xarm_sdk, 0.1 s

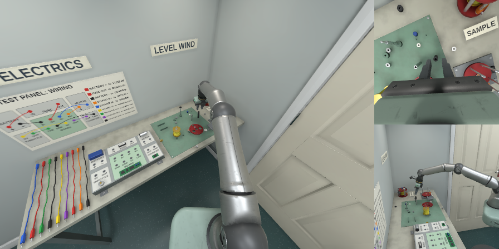R 808 84 106, 26 7 -96, 32 -95 1, 27. Head 2 45. Camera 13 153 720, 70 3 -71, 4 -100 0
arm.set_servo_cartesian([807.5, 83.9, 106.3, 179.2, -15.8, 18.8])
arm.set_gripper_position(209)
head.move(2.2, 45.4)

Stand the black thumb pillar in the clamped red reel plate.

arm.set_servo_cartesian([808.4, 87.8, 94.3, 180.2, -16.1, 16.5])
